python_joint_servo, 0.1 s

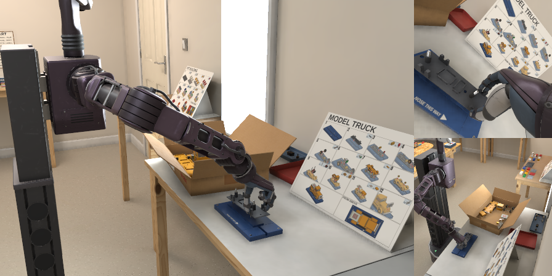R joints 97 83 -129 94 72 -23 24, 450 -440 66, 0 0 -100, 100 1 0, 42, tips 13 9 105, 19 63 105, 5 63 105, -9 36 47, -19 35 43. Torso joints 682. Base. Camera -109 -1347 575, 39 88 -28, 91 -41 -1
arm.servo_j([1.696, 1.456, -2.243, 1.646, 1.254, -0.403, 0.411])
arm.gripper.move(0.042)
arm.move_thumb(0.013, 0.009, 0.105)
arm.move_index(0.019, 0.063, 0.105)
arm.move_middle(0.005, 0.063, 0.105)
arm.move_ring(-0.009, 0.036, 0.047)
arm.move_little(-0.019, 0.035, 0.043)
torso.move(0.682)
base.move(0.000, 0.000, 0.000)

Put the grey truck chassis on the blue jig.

arm.servo_j([1.666, 1.440, -2.250, 1.631, 1.225, -0.366, 0.448])
arm.gripper.move(0.027)
arm.move_thumb(0.014, 0.028, 0.102)
arm.move_index(0.019, 0.054, 0.103)
arm.move_middle(0.005, 0.052, 0.102)
arm.move_little(-0.018, 0.035, 0.043)
